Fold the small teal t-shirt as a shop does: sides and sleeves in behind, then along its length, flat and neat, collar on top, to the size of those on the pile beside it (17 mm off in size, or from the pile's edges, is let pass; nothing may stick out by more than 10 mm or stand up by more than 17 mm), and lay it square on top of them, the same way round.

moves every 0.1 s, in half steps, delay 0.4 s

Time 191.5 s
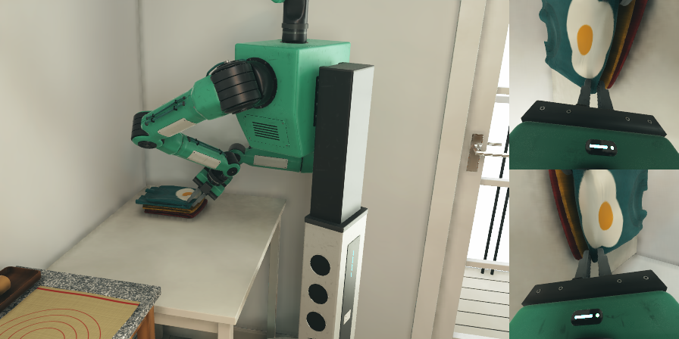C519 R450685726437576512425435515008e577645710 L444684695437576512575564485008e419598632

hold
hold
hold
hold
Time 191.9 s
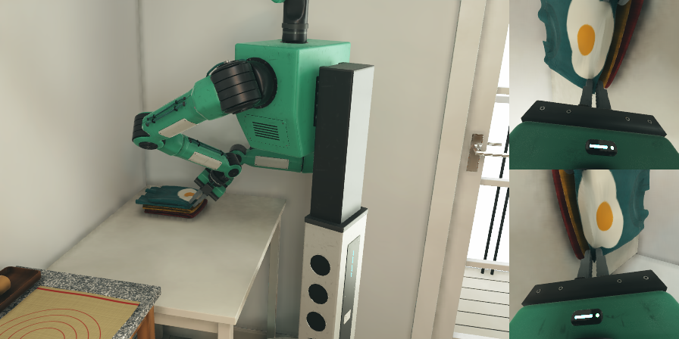C519 R451685726436576512425435515009e578645710 L445685695436576512575565486008e420598633

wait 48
R501496498 L501496498
R504496497 L502496496
R506494496 L506494496
R509494496 L509494496
R511496497 L512496495
R512498495 L512498495
R512498495 L512498495
R512498495 L512498495
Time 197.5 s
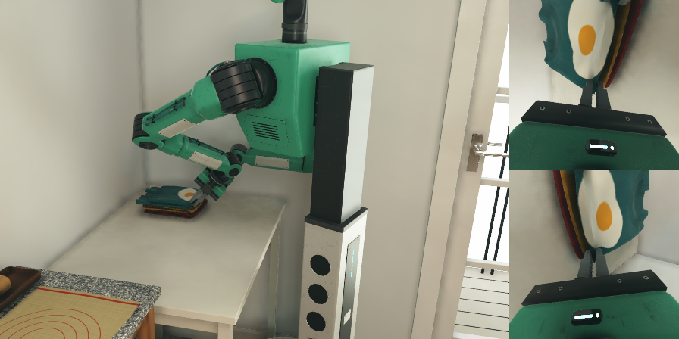C519 R452685726437576512425435515008e579645710 L446684695436576512575565486008e420598633

R511498497 L511498497
R511498497 L511498497
hold
hold
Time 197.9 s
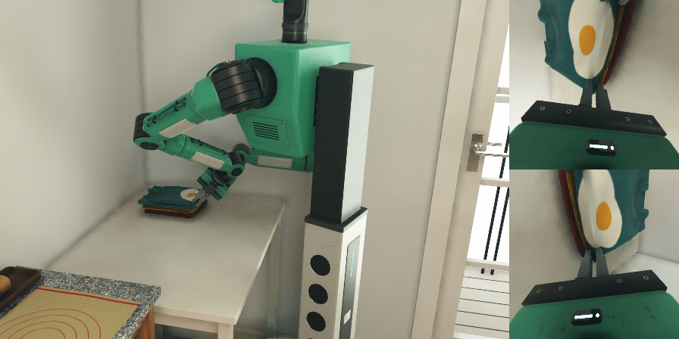C519 R454685725437576512425435515008e581644710 L448684694436576512575565486008e421599633

hold
hold
hold
hold
